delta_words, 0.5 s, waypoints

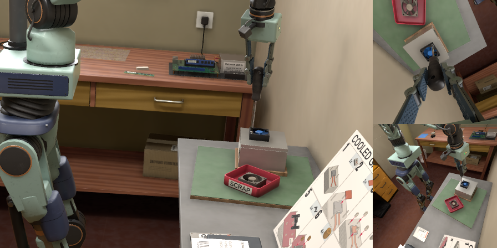R 232 432 1638, 10 97 24, -94 1 34, 30. Base. Camera 708, 3 34 94, 100 -8 0

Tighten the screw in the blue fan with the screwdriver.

R left 4 down 2 away 5 cw 63 tipleft 1 close 30 B500500500
